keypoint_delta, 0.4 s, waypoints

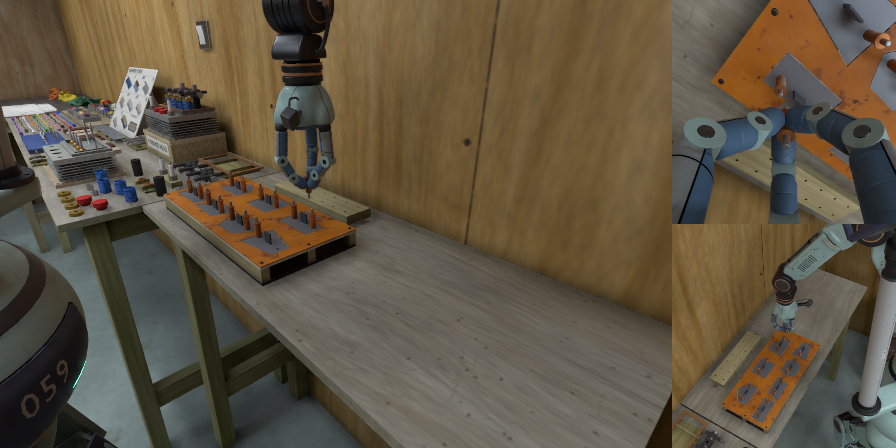R -48 201 608, 1 100 1, -79 0 61, 3, tips 0 -8 145, 8 5 145, -10 6 146. Base. Camera 289, -1 42 91, 100 2 0

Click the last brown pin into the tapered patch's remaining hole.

R459526433506500492491500504t500516490i479489484m524487482
